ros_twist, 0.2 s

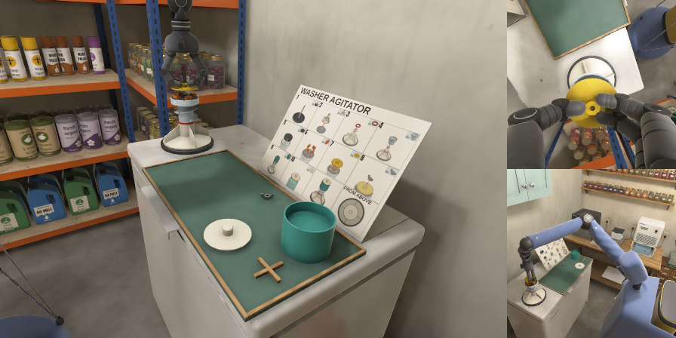R 803 114 223, -1 0 -100, -91 41 1, 14, tips 0 -20 159, 15 16 159, -15 17 160. Base. Camera 462 -924 453, 47 76 -46, 86 -51 4

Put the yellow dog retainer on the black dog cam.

twist: {linear: {x: -0.003, y: 0.001, z: -0.027}, angular: {x: 0.00, y: 0.00, z: 0.00}}
gripper: {position: 0.010}
thumb: {thumb_x: 0.000, thumb_y: 0.000, thumb_z: 0.000}
index: {index_x: 0.000, index_y: 0.000, index_z: 0.000}
middle: {middle_x: 0.000, middle_y: 0.000, middle_z: 0.000}
cmd_vel: {linear: {x: 0.000, y: 0.000}, angular: {z: 0.00}}
